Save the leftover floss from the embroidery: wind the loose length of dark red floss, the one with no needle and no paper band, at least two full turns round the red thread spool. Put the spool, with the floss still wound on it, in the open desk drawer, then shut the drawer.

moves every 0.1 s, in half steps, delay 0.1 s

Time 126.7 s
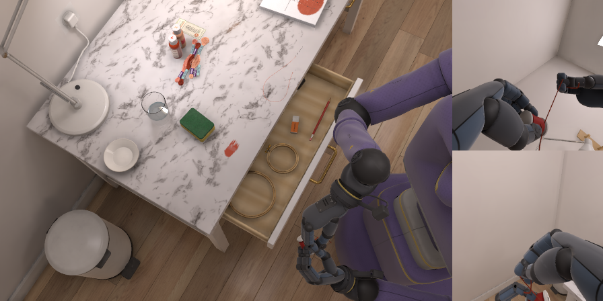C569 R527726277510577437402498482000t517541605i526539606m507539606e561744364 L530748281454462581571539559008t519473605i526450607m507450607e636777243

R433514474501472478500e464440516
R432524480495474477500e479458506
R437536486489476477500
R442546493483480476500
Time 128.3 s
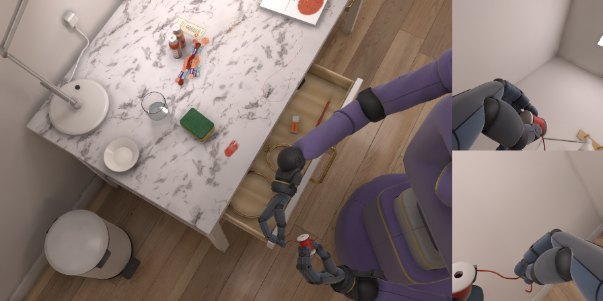C569 R518764291527517405404511475000t517542605i526539606m507539606e588770382 L530748281454462581571539558008t519473605i526450607m507450607e636777243

R571490531495532509500
R570478524501532512500
R567466516509532513500e592528485
R563456512514530514500e573518480
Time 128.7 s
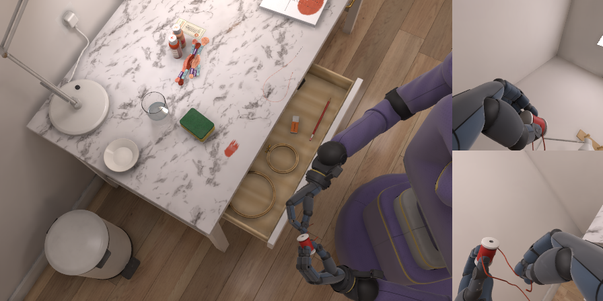C569 R532761297502520402400503499000t517542605i526539606m507539606e610778383 L530748281454462581571539559008t519473605i526450607m507450607e636777243

R556444505520526515500e547512475
R549440498524522515500e517506472
R537434490529516513500e473498475
R526430483533510512500e430488476
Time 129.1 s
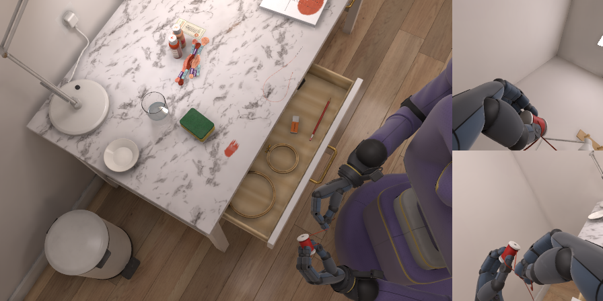C569 R542749296484536408401492514000t517542605i526539606m507539606e614779378 L530748281454462581571539559008t519473605i526450606m507450607e636777243

R513430475535504508500e392472473
R504432470536500506500e367454470
R492438467536494502500e352434470
R478442461534488498500e354414473
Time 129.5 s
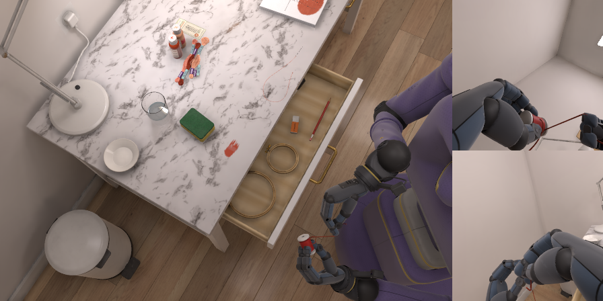C569 R542736290482558420402484511000t517542605i526539606m507539606e588771372 L530748281454462581571539559008t520473605i526450606m507450607e636777243

R467450458533482496500e370400478
R459458459529478491500e389396487
R450468462523474489500e410400497
R442478463518472486500i500476481e434412496
